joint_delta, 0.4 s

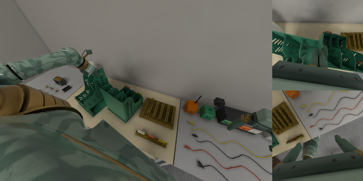R joints 92 53 -89 114 -125 111 -155, 407 -234 386, 0 0 -100, 0 -100 0, 110. L joints 110 111 -114 111 99 -66 19, 344 558 343, 50 -2 -87, -3 -100 0, 2. Torso joints 506. Base. Head 36 48. Camera 87 47 742, 54 39 -74, 59 -81 0

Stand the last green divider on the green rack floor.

L494497475497473540493498 B500500500
